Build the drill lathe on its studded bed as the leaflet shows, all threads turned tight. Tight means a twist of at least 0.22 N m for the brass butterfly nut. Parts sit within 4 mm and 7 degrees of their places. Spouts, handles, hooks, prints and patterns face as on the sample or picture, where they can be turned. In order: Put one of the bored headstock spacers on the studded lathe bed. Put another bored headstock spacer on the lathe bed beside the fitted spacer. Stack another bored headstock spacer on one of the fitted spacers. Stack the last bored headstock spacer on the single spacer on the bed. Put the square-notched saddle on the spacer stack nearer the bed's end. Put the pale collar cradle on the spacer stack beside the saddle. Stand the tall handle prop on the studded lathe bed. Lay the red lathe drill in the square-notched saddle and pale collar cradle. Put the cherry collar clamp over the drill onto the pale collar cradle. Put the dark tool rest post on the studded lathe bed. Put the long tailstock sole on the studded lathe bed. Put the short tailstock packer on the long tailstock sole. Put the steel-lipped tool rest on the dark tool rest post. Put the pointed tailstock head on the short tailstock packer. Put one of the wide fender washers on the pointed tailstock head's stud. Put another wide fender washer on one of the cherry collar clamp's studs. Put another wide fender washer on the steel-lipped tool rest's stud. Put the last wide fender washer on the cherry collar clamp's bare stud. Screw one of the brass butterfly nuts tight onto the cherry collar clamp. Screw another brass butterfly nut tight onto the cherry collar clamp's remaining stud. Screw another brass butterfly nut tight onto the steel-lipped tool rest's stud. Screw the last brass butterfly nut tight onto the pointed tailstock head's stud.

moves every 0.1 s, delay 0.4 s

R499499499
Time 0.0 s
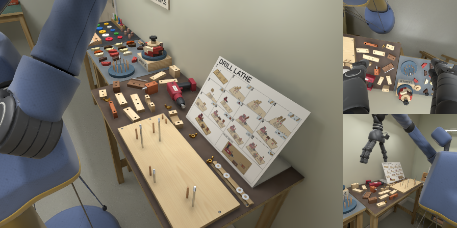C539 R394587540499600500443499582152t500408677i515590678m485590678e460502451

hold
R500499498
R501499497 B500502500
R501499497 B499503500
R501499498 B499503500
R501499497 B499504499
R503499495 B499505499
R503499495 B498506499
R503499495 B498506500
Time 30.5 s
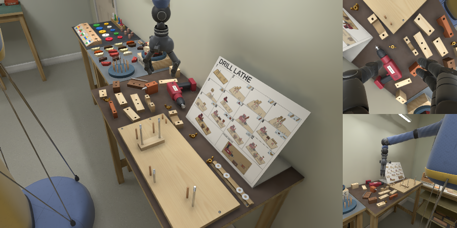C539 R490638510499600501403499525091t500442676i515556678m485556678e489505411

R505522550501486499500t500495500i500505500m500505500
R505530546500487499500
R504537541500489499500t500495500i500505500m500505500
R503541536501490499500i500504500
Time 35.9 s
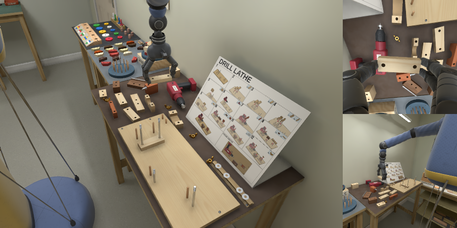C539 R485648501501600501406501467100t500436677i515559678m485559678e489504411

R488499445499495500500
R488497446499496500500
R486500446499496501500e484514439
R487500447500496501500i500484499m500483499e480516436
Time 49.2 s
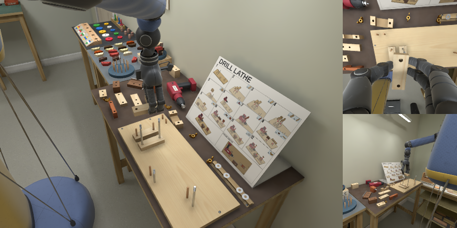C539 R484636432500600501542501409031t500474676i515528678m485527678e466507334

R499504501500500500500
R498502500
hold
hold
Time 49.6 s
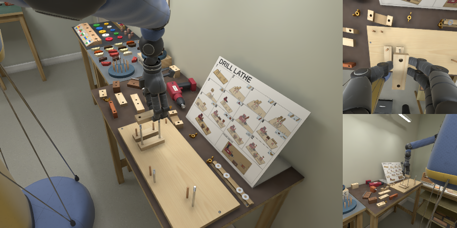C539 R486641430500600501548500412031t500474676i515528678m485527678e467508334

hold
R498499501499499500500
R498500502498499500500m500481493
R498502502497499500500
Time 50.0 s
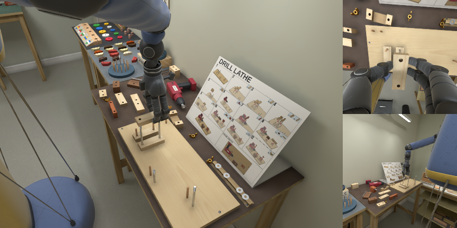C539 R486642430500600501548501412031t500474676i515528678m485527678e467508334

R498503502
R497505501499499499500
R498506500
R498509500
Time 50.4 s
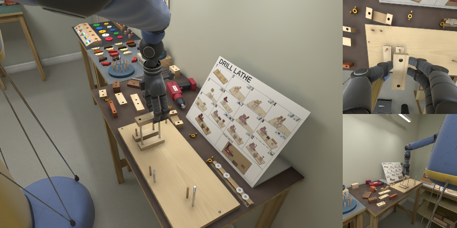C539 R485643430500600498549498413031t500474676i515528678m485527678e468508337

R498512500e502512503
R498518501e502517501
R499523500500500500500
R499526500
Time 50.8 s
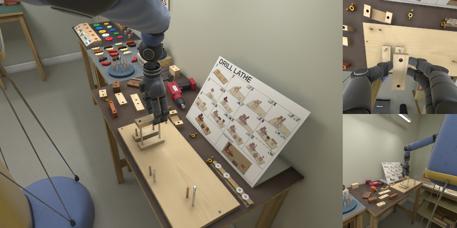C539 R485647430501600498550498413031t500474676i515528678m485527678e469509339

R499526500
R498527500
R498526501
R498523501
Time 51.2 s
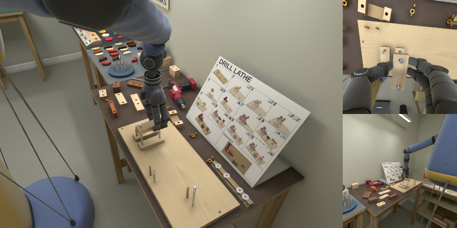C539 R485656430500600497550497413031t500474676i515528678m485527678e471515341

R498520500
R499513500
R498507500
R498502501
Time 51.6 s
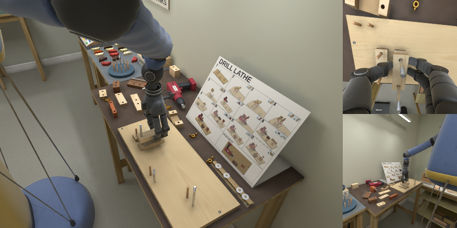C539 R485668430500600497550497413031t500474676i515528678m485527678e472521344

hold
hold
Rt500510497i500491498m500490497
Rt500500501i500499500m500499500
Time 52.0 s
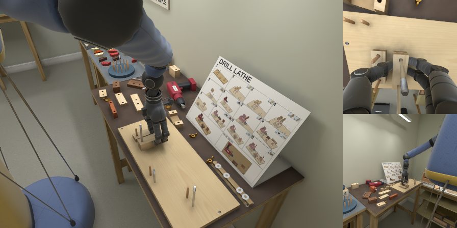C539 R485672430501600497550497413031t500474676i515528678m485527678e473523345

Rt500498500i500501500m500501500
Rt500497500i500503500m500503500
Rt500497499i500504500m500504500
Rt500495500i500505500m500505500
Rt500495500i500503500
Rm500502500
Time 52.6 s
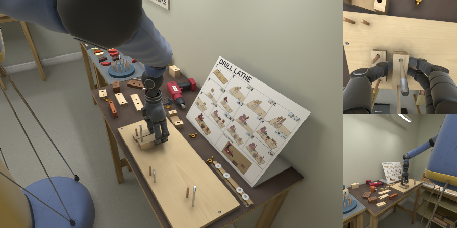C539 R485672430501600497550497413037t500471676i515530678m485530678e473523345

hold
Rt500498501
hold
Rt500498501
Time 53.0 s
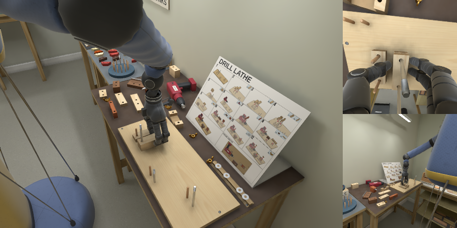C539 R485672430501600497550497413045t500466676i515534678m485534678e473523345

hold
Rt500497501
hold
R499495501
R499490501
R499478500t500497500
R498464500t500500499e495484489
R498454501t500499499i500502500m500502500e494481489
R498450502e494480488
